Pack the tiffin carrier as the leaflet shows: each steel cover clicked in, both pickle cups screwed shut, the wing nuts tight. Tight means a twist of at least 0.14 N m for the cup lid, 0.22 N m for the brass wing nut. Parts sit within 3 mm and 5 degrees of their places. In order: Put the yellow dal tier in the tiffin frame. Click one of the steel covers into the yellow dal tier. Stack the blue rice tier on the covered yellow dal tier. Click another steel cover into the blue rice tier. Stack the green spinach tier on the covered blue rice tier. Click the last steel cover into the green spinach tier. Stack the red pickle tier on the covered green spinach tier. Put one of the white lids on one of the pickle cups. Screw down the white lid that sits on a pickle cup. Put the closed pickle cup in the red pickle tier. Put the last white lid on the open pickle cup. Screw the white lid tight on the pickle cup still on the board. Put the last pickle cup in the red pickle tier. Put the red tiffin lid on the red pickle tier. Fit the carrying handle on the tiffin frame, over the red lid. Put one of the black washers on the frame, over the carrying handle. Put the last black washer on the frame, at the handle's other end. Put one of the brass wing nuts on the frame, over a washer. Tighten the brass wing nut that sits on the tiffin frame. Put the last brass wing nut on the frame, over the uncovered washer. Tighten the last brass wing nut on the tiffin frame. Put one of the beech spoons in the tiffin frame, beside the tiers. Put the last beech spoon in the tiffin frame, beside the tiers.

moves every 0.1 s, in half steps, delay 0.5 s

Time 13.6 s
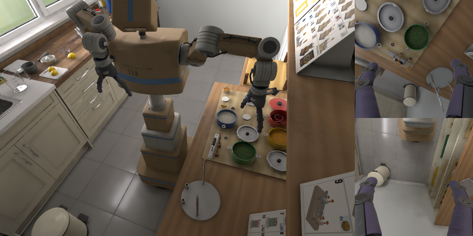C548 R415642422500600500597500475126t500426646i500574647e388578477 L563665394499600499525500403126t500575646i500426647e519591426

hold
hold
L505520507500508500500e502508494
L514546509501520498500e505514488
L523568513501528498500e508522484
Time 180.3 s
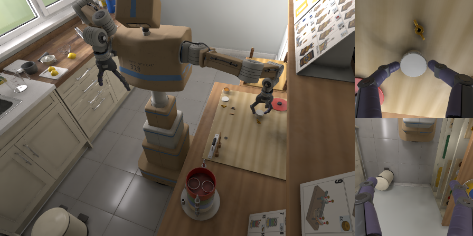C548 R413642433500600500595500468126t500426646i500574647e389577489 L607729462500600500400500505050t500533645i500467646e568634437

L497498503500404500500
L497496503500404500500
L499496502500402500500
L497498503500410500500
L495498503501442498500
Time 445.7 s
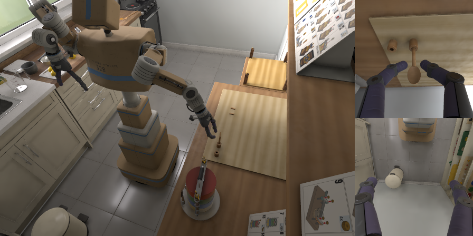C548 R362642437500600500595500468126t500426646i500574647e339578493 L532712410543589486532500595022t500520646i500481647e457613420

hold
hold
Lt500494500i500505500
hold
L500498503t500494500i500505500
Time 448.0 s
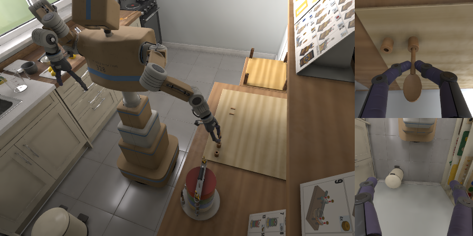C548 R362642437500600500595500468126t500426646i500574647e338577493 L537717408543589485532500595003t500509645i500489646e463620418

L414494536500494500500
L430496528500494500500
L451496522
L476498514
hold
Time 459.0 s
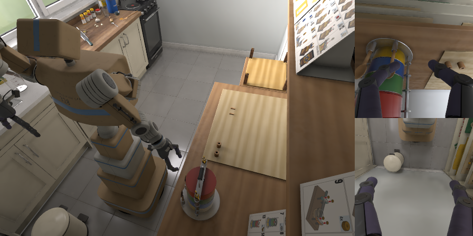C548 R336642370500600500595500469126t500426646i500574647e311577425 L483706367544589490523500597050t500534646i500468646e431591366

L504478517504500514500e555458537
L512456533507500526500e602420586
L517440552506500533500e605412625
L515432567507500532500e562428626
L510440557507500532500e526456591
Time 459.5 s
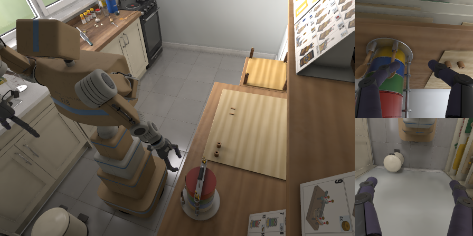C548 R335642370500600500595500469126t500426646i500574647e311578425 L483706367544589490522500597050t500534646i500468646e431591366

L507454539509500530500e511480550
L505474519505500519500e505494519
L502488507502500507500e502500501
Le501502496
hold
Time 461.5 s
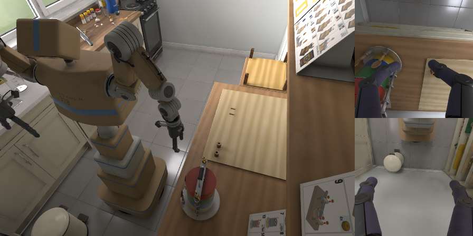C548 R335642370500600500595500469126t500426646i500574647e311577425 L486690382510599498523500597050t500534646i500468646e451571397

done
